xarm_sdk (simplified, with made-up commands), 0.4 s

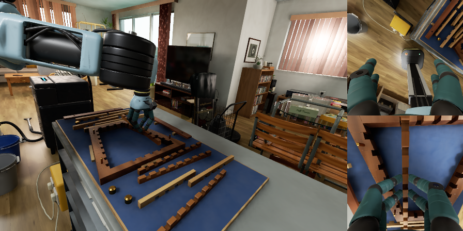R 407 -405 77, -2 1 -100, -82 57 2, 6, tips 19 -10 130, 19 12 131, -19 11 130, -19 -11 130. L 385 144 308, 0 0 -100, 0 -100 0, 112, tips 19 66 131, 19 -66 131, -19 -66 131, -19 66 131. Base. Camera -172 -666 372, 91 21 -35, 25 -97 8
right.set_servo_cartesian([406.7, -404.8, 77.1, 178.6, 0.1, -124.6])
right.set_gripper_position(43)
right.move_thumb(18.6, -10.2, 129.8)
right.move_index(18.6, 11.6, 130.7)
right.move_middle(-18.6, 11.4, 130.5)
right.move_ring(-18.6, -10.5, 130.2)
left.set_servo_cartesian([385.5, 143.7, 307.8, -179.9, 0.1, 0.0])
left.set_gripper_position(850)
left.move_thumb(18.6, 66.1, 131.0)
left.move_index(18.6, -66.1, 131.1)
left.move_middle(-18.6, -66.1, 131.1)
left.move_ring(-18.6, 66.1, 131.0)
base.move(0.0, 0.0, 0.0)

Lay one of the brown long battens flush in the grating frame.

right.set_servo_cartesian([406.8, -403.4, 60.4, 178.8, 0.4, -124.4])
right.set_gripper_position(0)
right.move_thumb(18.6, 5.8, 121.5)
right.move_index(18.6, -15.9, 114.9)
right.move_middle(-18.6, -15.9, 114.9)
right.move_ring(-18.6, 15.4, 115.1)
left.set_servo_cartesian([385.1, 143.5, 308.0, -179.9, 0.0, 0.0])
base.move(0.0, -0.1, 0.0)
